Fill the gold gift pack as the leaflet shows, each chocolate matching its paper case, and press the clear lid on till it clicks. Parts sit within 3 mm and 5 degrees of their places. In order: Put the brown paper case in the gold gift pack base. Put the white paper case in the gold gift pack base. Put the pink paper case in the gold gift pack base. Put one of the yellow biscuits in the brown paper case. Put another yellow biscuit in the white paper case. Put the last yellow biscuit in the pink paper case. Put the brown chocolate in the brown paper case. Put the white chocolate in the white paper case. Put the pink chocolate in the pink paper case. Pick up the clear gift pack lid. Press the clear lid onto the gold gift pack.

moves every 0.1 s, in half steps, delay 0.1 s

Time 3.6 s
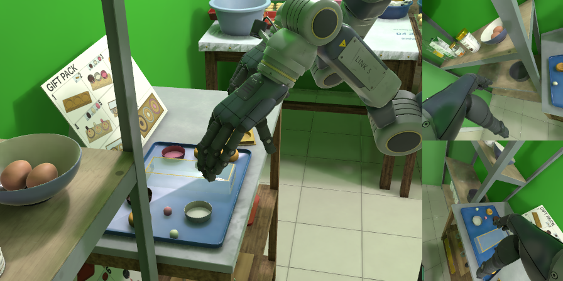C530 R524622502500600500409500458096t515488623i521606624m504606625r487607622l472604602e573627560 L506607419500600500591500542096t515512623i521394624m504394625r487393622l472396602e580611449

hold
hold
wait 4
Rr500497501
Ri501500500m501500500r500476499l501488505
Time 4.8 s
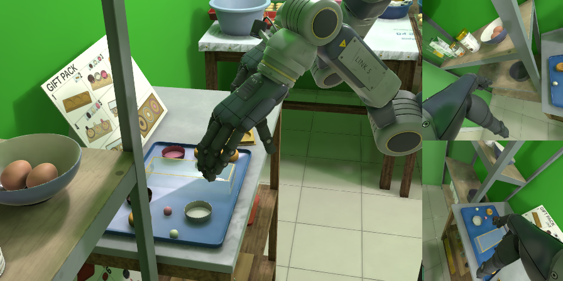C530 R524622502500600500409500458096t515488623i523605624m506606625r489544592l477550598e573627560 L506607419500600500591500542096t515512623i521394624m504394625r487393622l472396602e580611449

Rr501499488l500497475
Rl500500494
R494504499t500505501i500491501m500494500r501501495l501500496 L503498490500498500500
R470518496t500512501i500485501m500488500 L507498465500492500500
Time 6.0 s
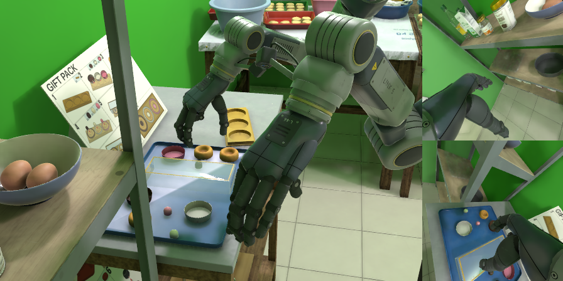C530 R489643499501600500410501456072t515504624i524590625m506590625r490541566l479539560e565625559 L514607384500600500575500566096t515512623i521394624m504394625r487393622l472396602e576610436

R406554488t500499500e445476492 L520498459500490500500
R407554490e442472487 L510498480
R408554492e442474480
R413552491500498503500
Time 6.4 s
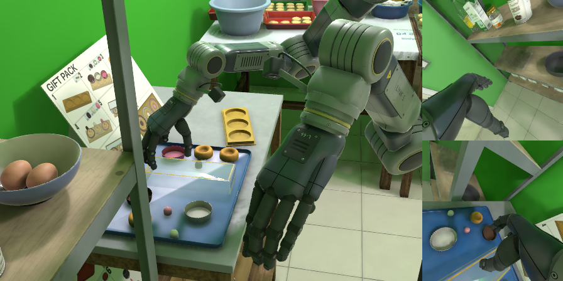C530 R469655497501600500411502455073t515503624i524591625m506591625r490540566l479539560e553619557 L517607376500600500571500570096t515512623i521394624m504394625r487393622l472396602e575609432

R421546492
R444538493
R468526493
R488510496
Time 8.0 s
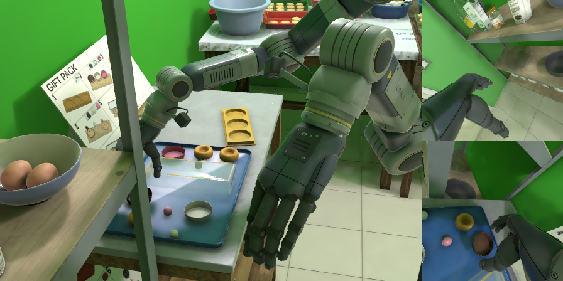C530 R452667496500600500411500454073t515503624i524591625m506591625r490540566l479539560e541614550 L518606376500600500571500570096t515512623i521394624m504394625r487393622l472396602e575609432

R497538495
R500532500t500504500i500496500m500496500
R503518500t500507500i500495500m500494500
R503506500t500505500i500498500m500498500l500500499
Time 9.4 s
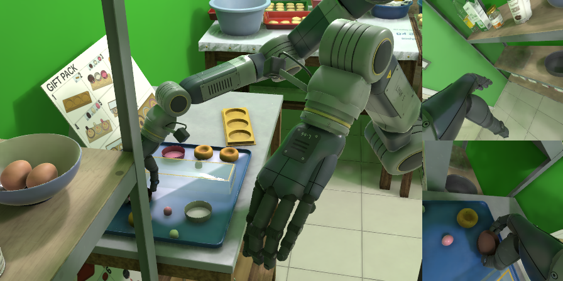C530 R451675495500600500411500454057t515511624i524583626m506583625r491540563l479539557e541615547 L517607376500600500571500570096t515512623i521394624m504394625r487393622l472396602e575609432

Rl500500498
Rt501512499r500500497l500500498
hold
Rm500494499r500501497l500501498
R502494499
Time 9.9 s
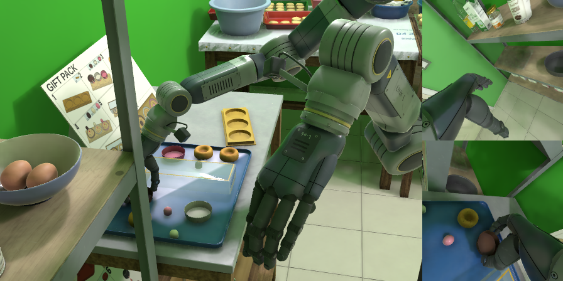C530 R451675495500600500411500454056t515511624i524582626m506582625r490540560l479540554e541616547 L517607376500600500571500570096t515512623i521394624m504394625r487393622l472396602e575609432

R503490500r500501498l500501498
R504480499
R504468499e494488509
R508454504r500501499l500501499
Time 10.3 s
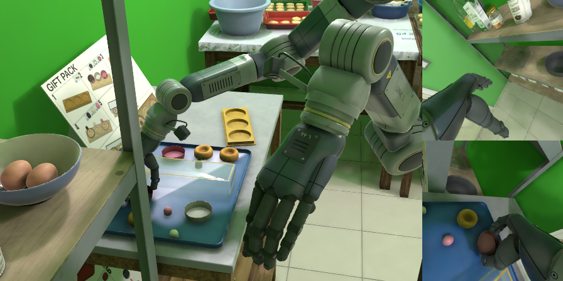C530 R451673495500600500411500454056t515511624i524582626m506582625r490541557l478541552e541615548 L517607376500600500571500570096t515512623i521394624m504394625r487393622l472396602e575609432

R517442517
R536448536500502500500
R557472560500504500500
R571490575500506500500e575532543
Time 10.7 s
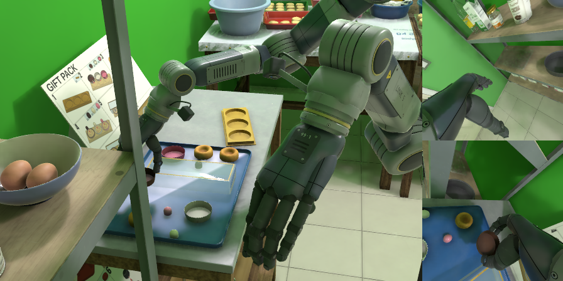C530 R455663499500600500411500455056t515511624i524582626m506582625r490542556l478542551e544615553 L517607376500600500571500570096t515512623i521394624m504394625r487393622l472396602e575609432

R573498578499506498500e583532537
R575500577499506498500e586532525
R573500575502506499500e588530513
R573500575502506499500e588528503
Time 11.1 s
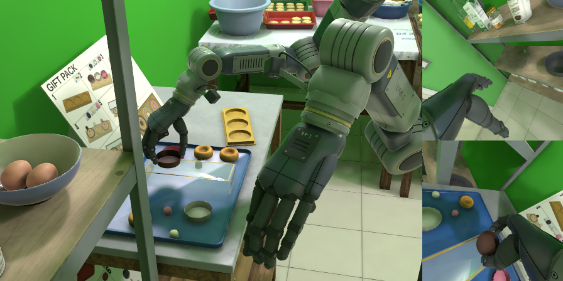C530 R470661516499600499409499459056t515511624i524582626m506582625r490542556l478542551e564623561 L518607376500600500571500570096t515512623i521394624m504394625r487393622l472396602e575609432

R575500577500504497500e587526495
R574500577500504497500e584530470
R573500578502506499500e576538434
R573500578502506499500e559540404
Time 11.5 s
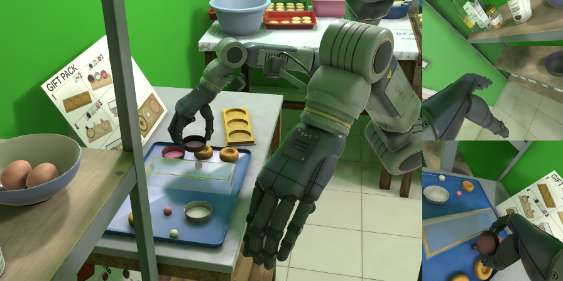C530 R486661533499600500407499463056t515511624i524582626m506582625r490542556l478542551e584630558 L517607376500600500571500570096t515512623i521394624m504394625r487393622l472396602e575609432

R573500578500506497500e534532390
R574502577500504497500e515520401
R576504576500504497500e505512425
R572510574500506497500e500506448
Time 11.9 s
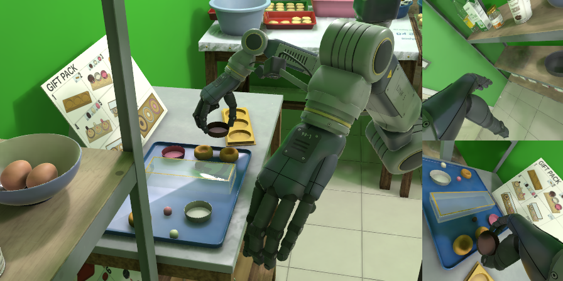C530 R501661550499600500405499468056t515511624i524582626m506582625r490542556l478542551e592637535 L517607376500600500571500570096t515512623i521394624m504394625r487393622l472396602e575609432

R562522566e499502464
R548534550502502499500e499502474
R526540526e501502480
R510532507
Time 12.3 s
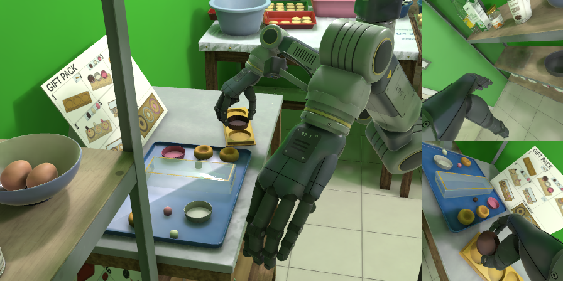C530 R514665564499600500404500471056t515511624i524582626m506582625r490542556l478542551e592638526 L518607376500600500571500570096t515512623i521394624m504394625r487393622l472396602e575609432

R503514500
hold
hold
R501508502
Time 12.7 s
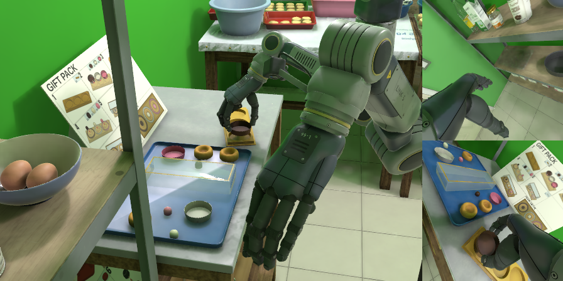C530 R516670565500600500404500471056t515511624i524582626m506582625r490542556l478542551e592638524 L517607376500600500571500570096t515512623i521394624m504394625r487393622l472396602e575609432

R501520502
R501522502
R502518499t500509499i500496499m500495499r500501499
R502510499t500503500i500499500m500498500r500501500
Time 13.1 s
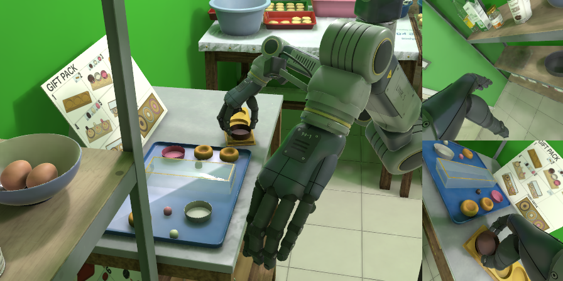C530 R515673565500600500404500471056t515511624i524582626m506582625r490542556l478542551e592638524 L517607376500600500571500570096t515512623i521394624m504394625r487393622l472396602e575609432

Rt500499500i500501500m500501500r500499500
Rt500498500i500502500m500503500r500499500
Rt500497500i500503500m500504500
Rt500496500i500504500m500504500
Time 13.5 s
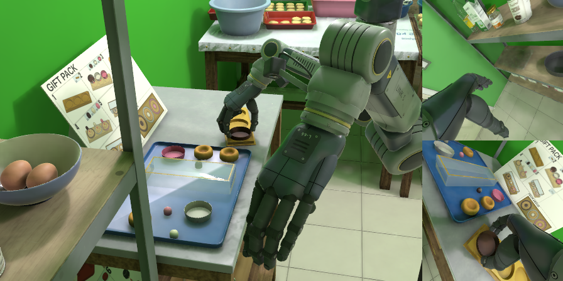C530 R515675565500600500404500471060t515509624i524584626m506584626r490542556l478542551e593638523 L517607376500600500571500570096t515512623i521394624m504394625r487393622l472396602e575609432

Ri500504500m500504500r500499502l501498502
R502492499m500502500r500499506l500499503
R502470499r500499505l501498505
R500450490500502500500t500498500i500502500m500502500l500499503
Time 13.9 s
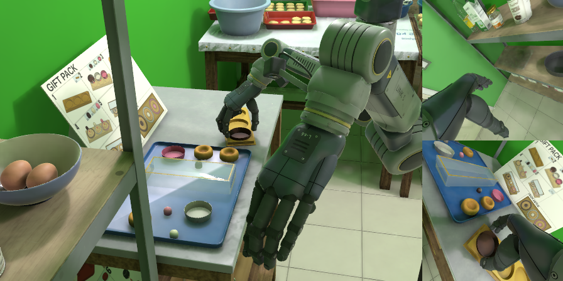C530 R515674565500600500404500471068t515506624i524588626m506588626r490541558l478541553e593638523 L517607376500600500571500570096t515512623i521394624m504394625r487393622l472396602e575609432

R489452461500506500500r500500502l501498503
R479466429500508500500r500500502l501499503
R474482408498510501500
R472492402500512500500r500500502l500500502e527496473
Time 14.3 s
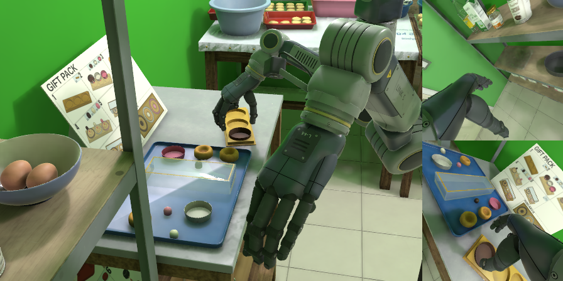C530 R512665557500600500403500474071t515504624i524590626m506590626r490540563l479539557e594638521 L518606376500600500571500570096t515512623i521394624m504394625r487393622l472396602e575609432

R469498402500512500500r500500502
R470498399500510500500l500500501
R472498402500510500500r500500502
R470500403500512503500
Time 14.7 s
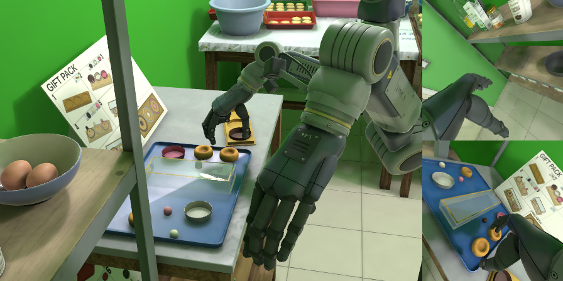C530 R505665536501600500401501483071t515504624i524590626m506590626r490540565l479539559e599637518 L518607376500600500571500570096t515512623i521394624m504394625r487393622l472396602e575609432

R469500402500512503500
R470498403498512501500
R470498403498512501500
R470498403500512500500
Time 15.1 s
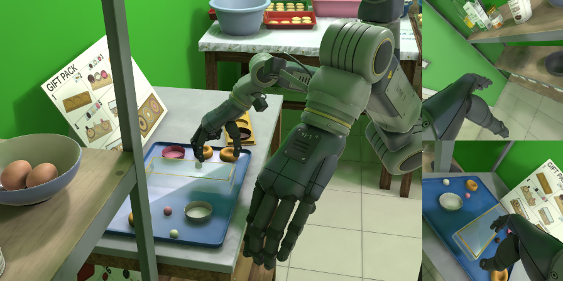C530 R498665514500600500400500492071t515504624i524590626m506590626r490540566l479539559e598637523 L518607376500600500571500570096t515512623i521394624m504394625r487393622l472396602e575609432

R470498403500512500500
R472500405498512501500e398488550
R474500408498510501500e394482534
R476500419498510501500
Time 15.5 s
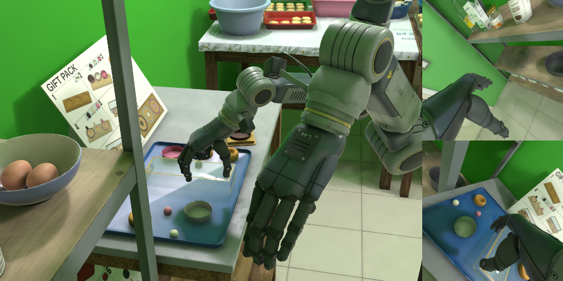C530 R491665493500600501400500500071t515504624i524590626m506590626r490540566l479539559e580636534 L517607376500600500571500570096t515512623i521394624m504394625r487393622l472396602e575609432

R483502438497508500500
R491506463
R497504482498502501500
hold
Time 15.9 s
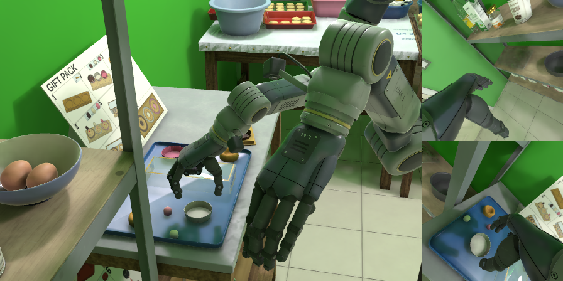C530 R487666479500600500400500506071t515504624i524590626m506590626r490540566l479539559e565633535 L517607376500600500571500570096t515512623i521394624m504394625r487393622l472396602e575609432

hold
R501500502
R501504502
R501518502
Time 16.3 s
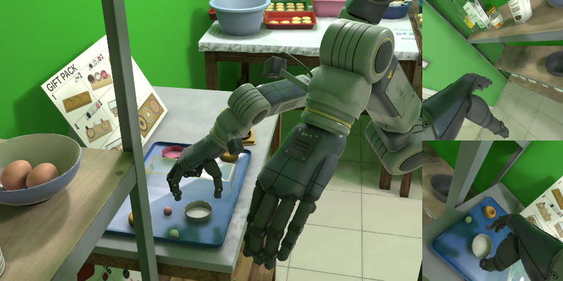C530 R486666478500600500400500506071t515504624i524590626m506590626r490540566l479539559e565633534 L518607376500600500571500570096t515512623i521394624m504394625r487393622l472396602e575609432

R503534500
R503540500
R503534500t500504500i500497500m500496500
R503520500500500500500t500505500i500491500m500495500
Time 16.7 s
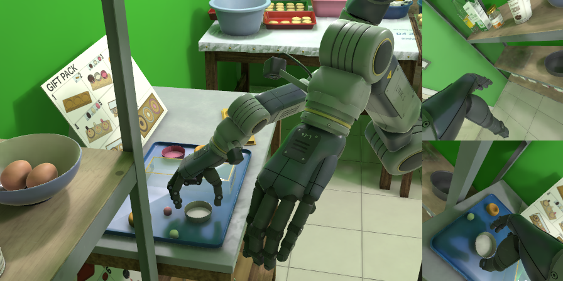C530 R486672479500600500400500506071t515504624i524590626m506590626r490540566l479539559e567634534 L518607376500600500571500570096t515512623i521394624m504394625r487393622l472396602e575609432

Ri500496500
R503500500t500504500i500496500m500495500
Rt500504500i500497500m500495500
Rt500504500
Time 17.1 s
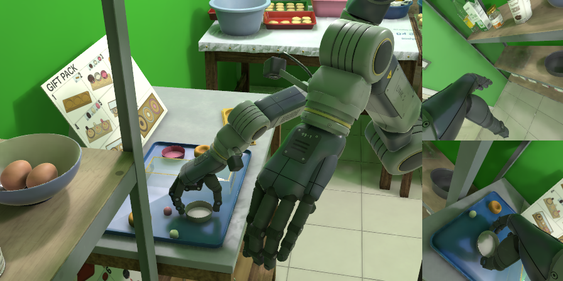C530 R486675479500600500400500506061t515508624i524584626m506585626r490540566l479539559e568634534 L517607376500600500571500570096t515512623i521394624m504394625r487393622l472396602e575609432

Rt500502500i499500500m500499500
Rt500507500i499498500m500498499r500500498l500501499
Rt500511500i499496500m500496499r500500497l501500497
R500498500t500512500m500495499
R500494500t501512499i500493499m500494499r500500497l501500497
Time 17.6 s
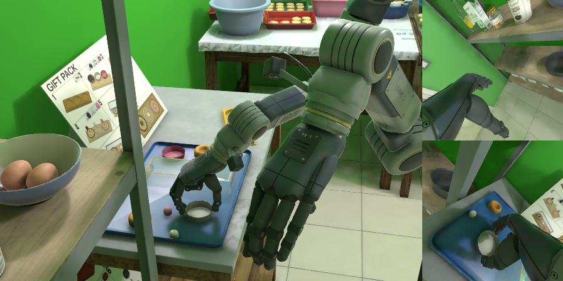C530 R486675479500600500400500506057t515510625i523583626m506583625r491540564l479539558e568634534 L518607376500600500571500570096t515512623i521394624m504394625r487393622l472396602e575609432

R503488500m500493499r500500497l500500497
R503474500
R502462503m500494499r499500497l500500498
R506448515t500512499r499500497l500501498
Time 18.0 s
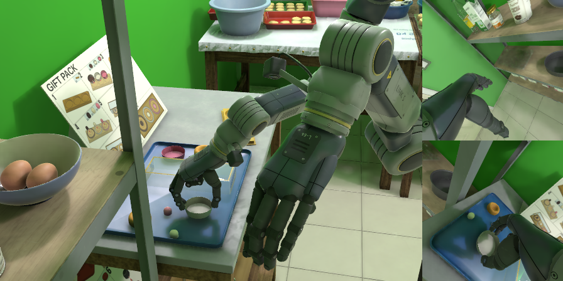C530 R486671479500600500400500506056t515510625i524582625m506581625r491540561l479539554e567634534 L517607376500600500571500570096t515512623i521394624m504394625r487393622l472396602e575609432

R513442535
R519458565m500495499r500501498l500501498e539508514
R525480590
R530494601
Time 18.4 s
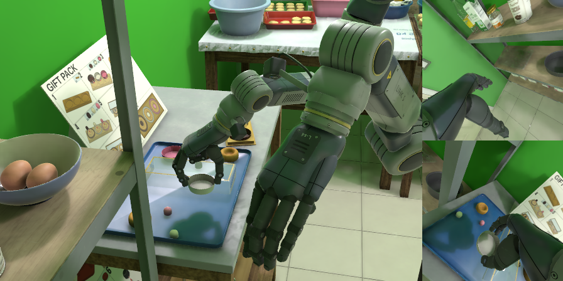C530 R489662489500600500400500506056t515510625i524582625m506581625r490541558l479540552e571635536 L517607376500600500571500570096t515512623i521394624m504394625r487393622l472396602e575609432

R530498604r500501499l500501499
R529500602
R529500602
R529500602t501512499i499495500r500501499l500501500
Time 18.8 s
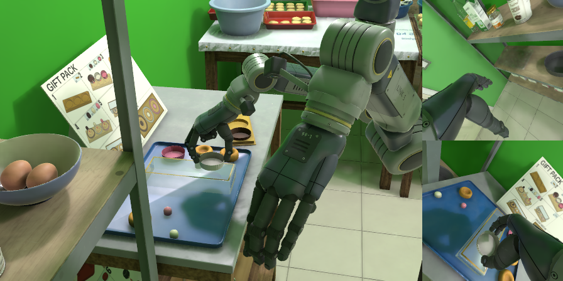C530 R495661512500600499400500506056t515510625i524582625m506581625r490542557l478541551e591637529 L518607376500600500571500570096t515512623i521394624m504394625r487393622l472396602e575609432

R530500604
R530500604
R530498604
R529498602
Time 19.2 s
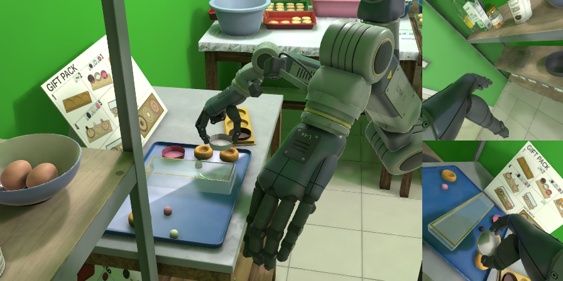C530 R502662534500600500400500506056t515511625i524582625m506581625r490542556l478542551e599637519 L518607376500600500571500570096t515512623i521394624m504394625r487393622l472396602e575609432

R529500602
R529500602
R529500602
R530498604
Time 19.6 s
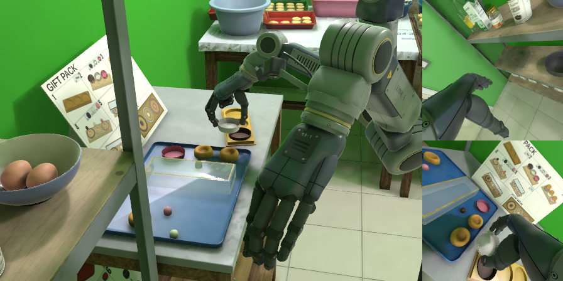C530 R508662557500600500400500506056t515511625i524582625m506581625r490542556l478542551e596637520 L517607376500600500571500570096t515512623i521394624m504394625r487393622l472396602e575609432

R530500601
R526514592
R523528577
R515536548
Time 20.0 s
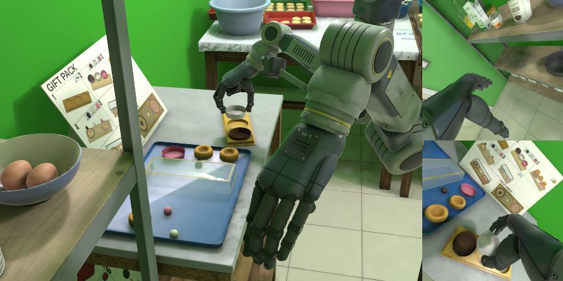C530 R514664578500600500400500506056t515511625i524582625m506581625r490542556l478542551e590638527 L517607376500600500571500570096t515512623i521394624m504394625r487393622l472396602e575609432

R507538520
R504522502
R503506498
hold
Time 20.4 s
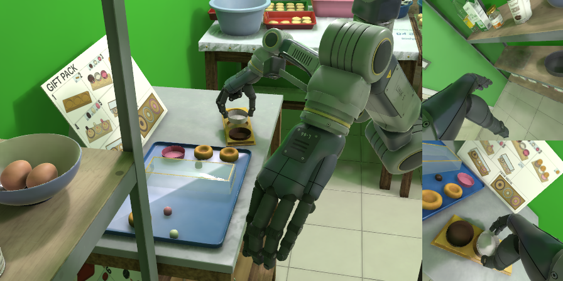C530 R515670583500600500400500506056t515511625i524582625m506581625r490542556l478542551e590638528 L517607376500600500571500570096t515512623i521394624m504394625r487393622l472396602e575609432

hold
R502510499
R502520499
R502522499
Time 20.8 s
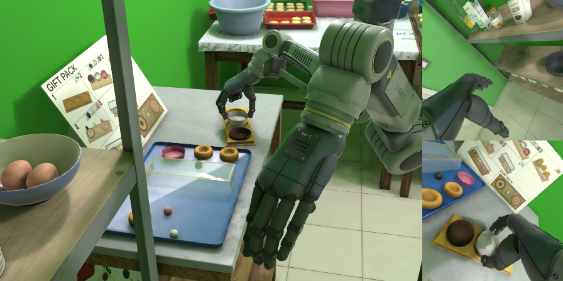C530 R515672583500600500400500506056t515511625i524582625m506581625r490542556l478542551e590638528 L517607376500600500571500570096t515512623i521394624m504394625r487393622l472396602e575609432

R502516499t500509500i500496500m500496500
R502508499t500503500i500499500m500499500
Rt500499500i500501500m500501500
Rt500498500i500502500m500502500
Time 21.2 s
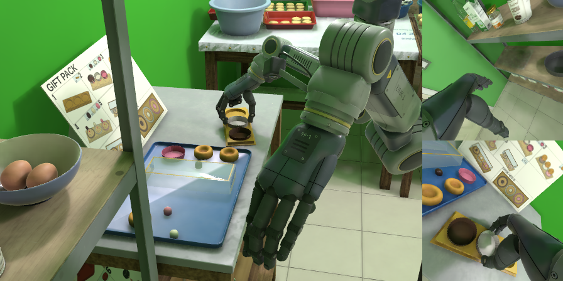C530 R514675583500600500400500506058t515510625i524583625m506582625r490542556l478542551e590638527 L517607376500600500571500570096t515512623i521394624m504394625r487393622l472396602e575609432

Rt500497500i500503500m500503500
Rt500496500i500504500m500504500
Ri500504500m500504500r500499502l501498502
Rr500498506l500499503
R502494499r500500505l501498506
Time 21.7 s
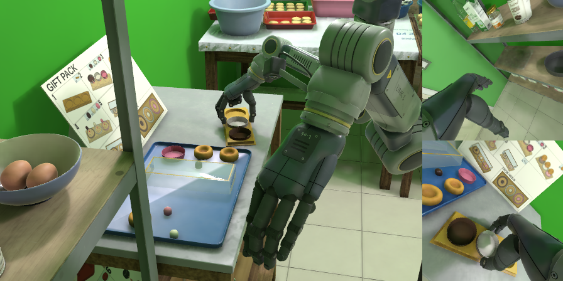C530 R514675583500600500400500506066t515506625i524587625m506586625r490542557l478542551e590638527 L517607376500600500571500570096t515512623i521394624m504394625r487393622l472396602e575609432

R500470497r500499503l500499503
R494446492t500498500i500502500m500503500r500500502l501498503
R471450469500504500500r500500502l501499503
R443466445500508500500r500500502
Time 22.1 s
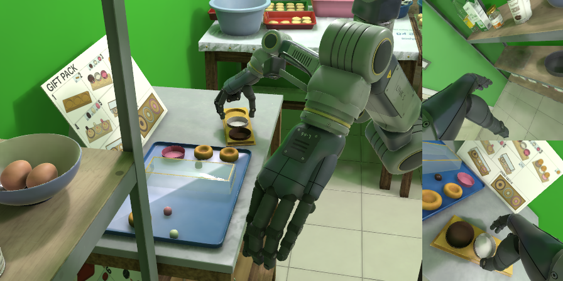C530 R514669582500600500400500506069t515505625i524588625m506588625r490541562l478539556e589638528 L517607376500600500571500570096t515512623i521394624m504394625r487393622l472396602e575609432

R427484432500508500500r500500502l500500502
R422494428500508500500r500500502
R423498427500508500500r500500502
R425498428501508502500
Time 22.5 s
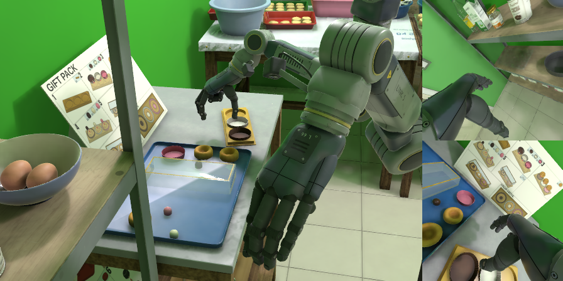C530 R499665569501600500401501512072t515503625i524590625m506590625r490541565l479539559e587637531 L517607376500600500571500570096t515512623i521394624m504394625r487393622l472396602e575609432

R425498428500510503500r500499501
R425498428500510503500
R429498431500508500500
R436498438500508500500
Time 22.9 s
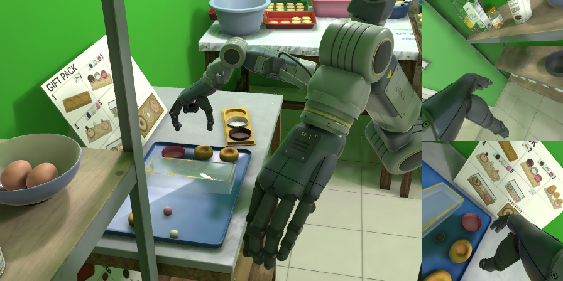C530 R481665553500600500402500519072t515503625i524590625m506590625r490540566l479539559e580636536 L517607376500600500571500570096t515512623i521394624m504394625r487393622l472396602e575609432

R453502455
R472508471500504503500
R488506486
hold
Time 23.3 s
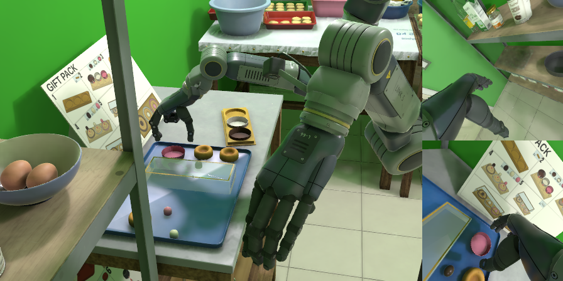C530 R470666543501600500403500523072t515503625i524590625m506590625r490540566l479539559e571634539 L517607376500600500571500570096t515512623i521394624m504394625r487393622l472396602e575609432

hold
hold
R502516499
R502536499
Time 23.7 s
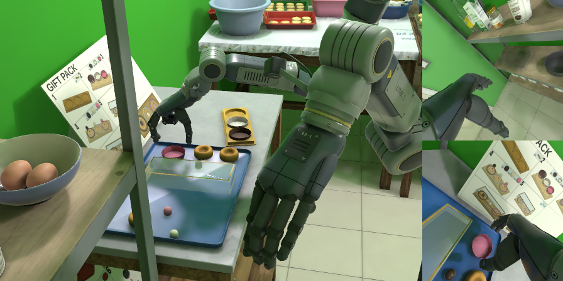C530 R469666542500600500403500523072t515503625i524590625m506590625r490540566l479539559e571634538 L518607376500600500571500570096t515512623i521394624m504394625r487393622l472396602e575609432

R504540499
R504532499t500503500i500496500m500496500
R502518499t500510500i500495500m500490500
R502506499i500495500m500495500
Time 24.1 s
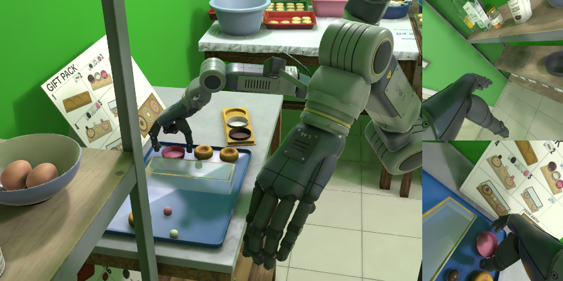C530 R469674542500600500403500523071t515503625i524589625m506590625r490540566l479539559e572635537 L517607376500600500571500570096t515512623i521394624m504394625r487393622l472396602e575609432

Rt500503500i500495500m500495500
Rt500497500i500495500m501500500
Rt500502500i500499500m500497500
Rt500509499i500499500m500496499r500500498l500501498
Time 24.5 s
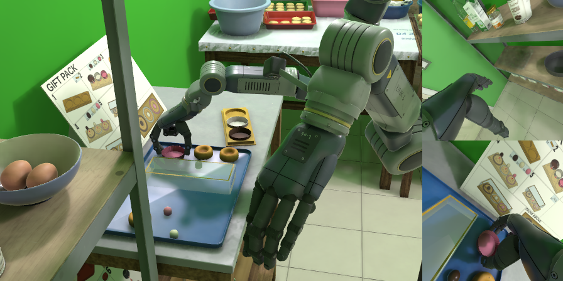C530 R469675542500600500403500523060t515508625i524583625m506584625r490540566l479539559e573635537 L517607376500600500571500570096t515512623i521394624m504394625r487393622l472396602e575609432

Rt501514499i499498500m500494499r500500497l501500497
Rt501512499i499496500l501501497
Rt500512499i499494500m500492499r500500497l501501497
R503494500i500493500r500500497
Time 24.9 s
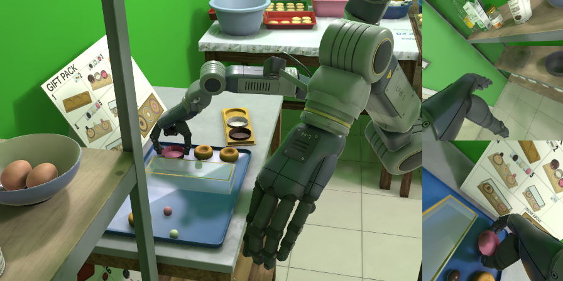C530 R469675542500600500403500523057t515511624i523583625m506583625r490540564l479539557e573635537 L517607376500600500571500570096t515512623i521394624m504394625r487393622l472396602e575609432

R503488500l500500498
R503474500i500495500r500500497l500500498
R504462502
R516454516r500500497l500501498
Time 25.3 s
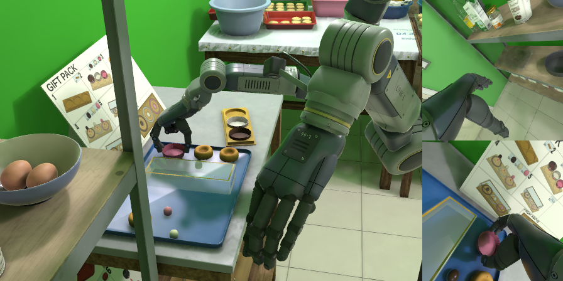C530 R469673542500600500403500523056t515511624i524582626m506582625r491540561l479540554e572634537 L517607376500600500571500570096t515512623i521394624m504394625r487393622l472396602e575609432

R529452534
R547468555
R559488573r499501499l500501499
R565498581
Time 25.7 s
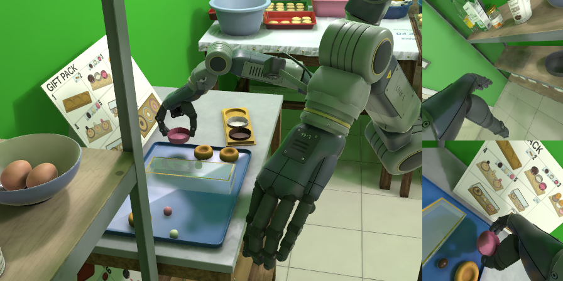C530 R475664550500600500403500523056t515511624i524582626m506582625r491540558l479541552e575635537 L517607376500600500571500570096t515512623i521394624m504394625r487393622l472396602e575609432

R565500584
R564498582r500501499
R565498581
R565498581
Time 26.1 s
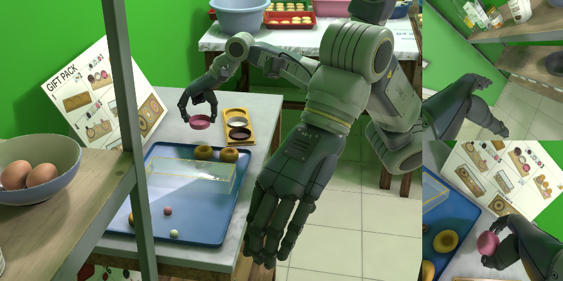C530 R489664568500600500403500523056t515511624i524582626m506582625r490541557l478542551e582637534 L518607376500600500571500570096t515512623i521394624m504394625r487393622l472396602e575609432

R565498581
R565498581r500502499
R564500580
R561506575e502498520
